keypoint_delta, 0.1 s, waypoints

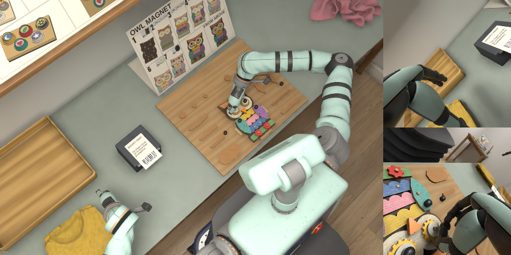R 186 1379 641, 0 100 1, -53 1 -85, 4, tips 15 26 90, 16 48 92, 6 37 55. L -210 1241 247, 1 100 0, 67 -1 -74, 81, tips 13 10 103, 18 -89 104, 3 -90 105. Base. Camera 1431, 2 93 38, 100 -2 0

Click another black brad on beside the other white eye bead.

R503502502498501492503500500t501504499i501496498m500500501 L501500499497501501497500501 B500501499
